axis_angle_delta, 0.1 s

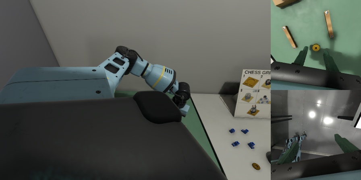R 350 -508 434, 0 0 -100, 0 -100 0, 110. L 434 401 49, 0 0 -100, -59 81 0, 48. Base. Head 70 40. Camera 78 80 624, 26 72 -64, 94 -34 0

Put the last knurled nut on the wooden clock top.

right position: 0.0 0.0 0.0
left position: -0.1 0.0 -0.6; rotation: 0.06 -0.25 -0.97 0.1
base: 0.0 0.0 0.0
